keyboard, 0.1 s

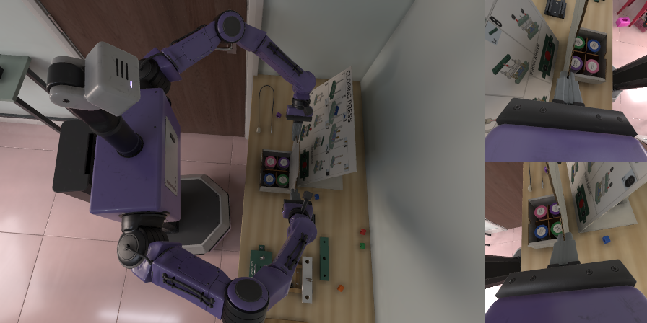R 191 1041 226, 5 68 73, 100 1 -8, 2. L 211 1047 458, -6 71 -70, -100 -1 8, 2. Base. Camera 1177, 0 95 32, 100 0 0

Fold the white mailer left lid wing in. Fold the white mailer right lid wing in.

R> a1 e1 L> a1 q1
